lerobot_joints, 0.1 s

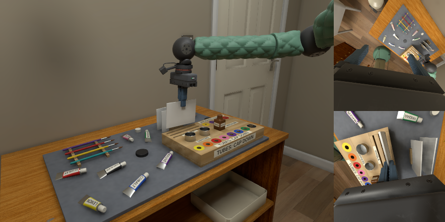R joints 23 63 -35 111 65 -87 -29, 651 -455 167, 3 6 -100, 89 -45 0, 3. L joints 106 20 -90 82 -76 97 -117, 841 -37 624, 0 0 -100, 0 -100 0, 110. Torso joints 874. Camera 327 302 403, 44 -84 -31, -89 -45 -3
{"right_j1.pos": 23.1, "right_j2.pos": 63.1, "right_j3.pos": -34.8, "right_j4.pos": 110.9, "right_j5.pos": 65.3, "right_j6.pos": -87.2, "right_j7.pos": -29.1, "right_grip.pos": 3, "left_j1.pos": 105.8, "left_j2.pos": 20.0, "left_j3.pos": -89.7, "left_j4.pos": 82.1, "left_j5.pos": -76.3, "left_j6.pos": 97.3, "left_j7.pos": -116.9, "left_grip.pos": 100, "t1.pos": 874.0}

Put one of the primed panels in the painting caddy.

{"right_j1.pos": 22.9, "right_j2.pos": 63.0, "right_j3.pos": -34.9, "right_j4.pos": 110.8, "right_j5.pos": 65.0, "right_j6.pos": -87.0, "right_j7.pos": -29.1, "right_grip.pos": 0, "left_j1.pos": 105.9, "left_j2.pos": 20.1, "left_j3.pos": -89.7, "left_j4.pos": 82.3, "left_j5.pos": -76.2, "left_j6.pos": 97.3, "left_j7.pos": -116.8, "left_grip.pos": 100, "t1.pos": 874.0}
